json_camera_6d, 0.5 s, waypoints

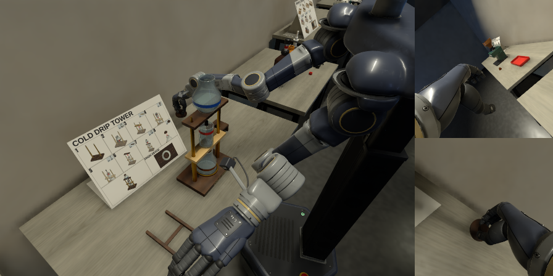R -143 -142 1252, 0 75 66, -82 -38 43, 15, tips 16 31 125, 21 61 126, 4 61 125, -12 77 122, -28 79 109. L -27 243 450, -39 85 36, 68 -1 73, 74, tips 15 -2 124, 21 -91 126, 4 -92 125, -12 -92 122, -28 -93 107. Base. Camera 794, 0 -75 -66
{"right": {"position": [-0.143, -0.142, 1.252], "rotation": [-0.577, 0.540, -0.613, -0.817, -0.383, 0.431], "gripper": 0.015, "thumb": [0.016, 0.031, 0.125], "index": [0.021, 0.061, 0.126], "middle": [0.004, 0.061, 0.125], "ring": [-0.012, 0.077, 0.122], "little": [-0.028, 0.079, 0.109]}, "left": {"position": [-0.027, 0.243, 0.450], "rotation": [-0.624, -0.531, 0.574, 0.679, -0.005, 0.734], "gripper": 0.074, "thumb": [0.015, -0.002, 0.124], "index": [0.021, -0.091, 0.126], "middle": [0.004, -0.092, 0.125], "ring": [-0.012, -0.092, 0.122], "little": [-0.028, -0.093, 0.107]}, "base": [0.000, 0.000, 0.000]}

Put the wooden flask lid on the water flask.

{"right": {"position": [-0.103, -0.203, 1.065], "rotation": [-0.412, 0.602, -0.684, -0.911, -0.266, 0.315], "gripper": 0.000, "thumb": [0.015, 0.042, 0.122], "index": [0.020, 0.056, 0.124], "middle": [0.004, 0.056, 0.123], "ring": [-0.012, 0.077, 0.122], "little": [-0.028, 0.079, 0.109]}, "left": {"position": [-0.027, 0.244, 0.450], "rotation": [-0.624, -0.531, 0.573, 0.679, -0.006, 0.734], "gripper": 0.074, "thumb": [0.015, -0.002, 0.124], "index": [0.021, -0.092, 0.125], "middle": [0.004, -0.092, 0.125], "ring": [-0.012, -0.092, 0.122], "little": [-0.028, -0.094, 0.107]}, "base": [0.000, 0.000, 0.000]}
